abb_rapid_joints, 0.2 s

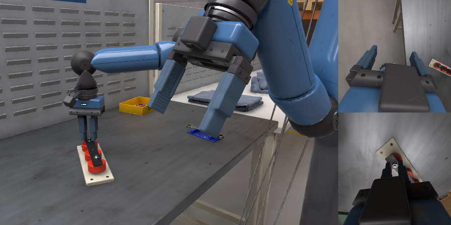R joints -12 42 44 0 -86 113, 650 -93 62, 0 -1 -100, -98 18 0, 21. L joints 28 8 137 0 -115 5, 444 407 283, 45 24 -86, 53 -85 4, 94. Torso joints 785. Base. Camera 503 766 391, -11 -95 -28, -99 11 2
T_ROB_R: MoveAbsJ [-12.2,41.9,44.3,-0.3,-86.4,112.6], vmax, fine, tool0;
T_ROB_R: g_MoveTo 21.2;
T_ROB_L: MoveAbsJ [27.7,8.2,137.4,-0.3,-115.2,4.8], vmax, fine, tool0;
T_ROB_L: g_MoveTo 94.0;
Set_torso [785.0];
Set_base [0.0,0.0,0.0];

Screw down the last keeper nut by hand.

T_ROB_R: MoveAbsJ [-12.1,41.5,45.0,0.2,-86.5,83.9], vmax, fine, tool0;
